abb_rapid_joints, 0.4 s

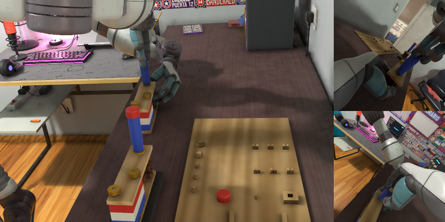R joints 95 20 -100 98 89 -42 -13, 573 193 183, 0 0 -100, 2 100 0, 40, tips 22 28 153, 34 88 155, 9 89 154. L joints 54 45 -67 66 142 -74 -34, 580 199 44, -69 -61 -38, -67 74 1, 37, tips 22 -28 153, 29 -85 154, 6 -87 154. Torso joints 548. Base. Camera 666 -1069 634, -2 89 -46, 100 -2 -10
T_ROB_R: MoveAbsJ [94.6,19.8,-100.2,98.1,89.5,-42.4,-13.5], vmax, fine, tool0;
T_ROB_R: g_MoveTo 40.1;
T_ROB_R: Set_thumb [21.5,28.0,153.3];
T_ROB_R: Set_index [33.7,88.2,155.1];
T_ROB_R: Set_middle [8.7,88.8,154.1];
T_ROB_L: MoveAbsJ [54.1,44.9,-66.6,65.6,141.8,-73.9,-33.9], vmax, fine, tool0;
T_ROB_L: g_MoveTo 37.3;
T_ROB_L: Set_thumb [21.8,-28.2,152.9];
T_ROB_L: Set_index [29.5,-84.7,154.0];
T_ROB_L: Set_middle [6.3,-87.1,154.0];
Set_torso [548.1];
Set_base [0.0,0.0,0.0];

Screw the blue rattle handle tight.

T_ROB_R: MoveAbsJ [86.9,14.4,-89.0,84.8,108.1,-64.8,-59.9], vmax, fine, tool0;
T_ROB_R: g_MoveTo 40.0;
T_ROB_R: Set_thumb [21.7,28.1,153.3];
T_ROB_R: Set_index [33.7,88.2,155.0];
T_ROB_R: Set_middle [8.7,88.7,154.1];
T_ROB_L: MoveAbsJ [54.0,44.8,-66.6,65.4,141.8,-73.9,-34.0], vmax, fine, tool0;
T_ROB_L: g_MoveTo 22.6;
T_ROB_L: Set_thumb [23.5,-44.3,149.8];
T_ROB_L: Set_index [30.2,-75.8,151.8];
T_ROB_L: Set_middle [6.3,-80.9,151.9];
Set_base [0.1,-0.1,0.0];
